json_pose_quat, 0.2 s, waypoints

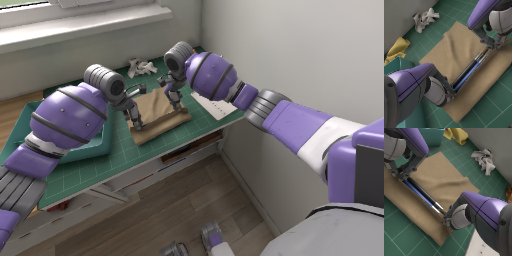R 545 -138 35, -40 -14 -90, 85 30 -43, 0, tips 16 44 124, 24 49 125, 6 49 127, -10 43 56. L 524 35 35, -42 3 -91, -90 8 42, 0, tips 15 -37 123, 24 -47 124, 5 -45 124, -10 -43 56. Base. Head -23 56. Camera 152 -28 498, 51 -22 -83, -40 -92 0
{"right": {"position": [0.545, -0.138, 0.035], "rotation": [0.127, -0.566, -0.795, 0.178], "gripper": 0.000, "thumb": [0.016, 0.044, 0.124], "index": [0.024, 0.049, 0.125], "middle": [0.006, 0.049, 0.127], "ring": [-0.010, 0.043, 0.056]}, "left": {"position": [0.524, 0.035, 0.035], "rotation": [0.147, 0.660, -0.719, -0.159], "gripper": 0.000, "thumb": [0.015, -0.037, 0.123], "index": [0.024, -0.047, 0.124], "middle": [0.005, -0.045, 0.124], "ring": [-0.010, -0.043, 0.056]}, "base": [0.000, 0.000, 0.000], "head": [-0.409, 0.983]}

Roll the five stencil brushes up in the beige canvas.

{"right": {"position": [0.549, -0.138, 0.035], "rotation": [0.127, -0.566, -0.796, 0.174], "thumb": [0.019, 0.076, 0.107], "index": [0.018, 0.031, 0.117], "middle": [0.004, 0.030, 0.115]}, "left": {"position": [0.528, 0.037, 0.035], "rotation": [0.147, 0.660, -0.719, -0.158], "thumb": [0.016, -0.050, 0.119], "index": [0.021, -0.040, 0.121], "middle": [0.005, -0.039, 0.121], "ring": [-0.010, -0.042, 0.058]}, "base": [0.001, 0.000, 0.000]}
